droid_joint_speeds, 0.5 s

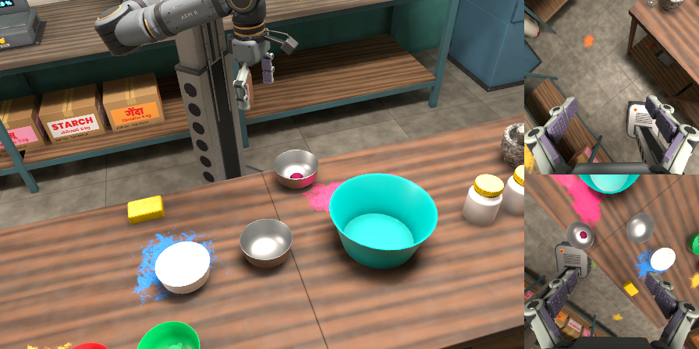R joints 17 82 108 86 -107 13, 419 -446 371, 2 -1 -100, 9 -100 2, 106. L joints 32 95 138 94 -98 -130, 389 328 471, 39 14 -91, 11 -99 -11, 106. Torso joints 809. Camera 911 -1159 913, -43 61 -67, 85 52 -8

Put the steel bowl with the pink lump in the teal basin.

[-0.34, -0.84, 0.22, -0.93, 0.19, -0.17, 0.00, 0.03, -0.10, 0.00, -0.05, -0.10, 0.01, 0.00, 0.002]
